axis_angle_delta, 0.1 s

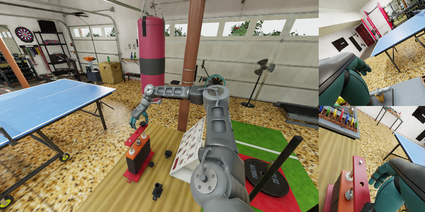R 337 -657 334, 0 0 -100, 76 65 0, 67, tips 17 0 124, 24 82 125, 7 82 126, -10 40 66. L 498 340 366, 39 -1 -92, -92 0 -39, 96, tips 15 12 123, 21 -106 124, 4 -106 125, -13 -107 122. Base. Head -85 30. Camera 167 -91 803, 7 -86 -50, -100 -9 0

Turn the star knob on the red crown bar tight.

right position: 1.5 1.2 -0.1; rotation: 0.86 -0.50 0.06 0.3; gripper: 5.6; thumb: 0.3 1.2 0.1; index: 0.0 0.0 0.0; middle: 0.0 0.0 0.0; ring: 0.0 0.0 -0.1
left position: 0.1 0.1 0.0
base: 0.0 0.0 0.0
head: 0.2 0.1
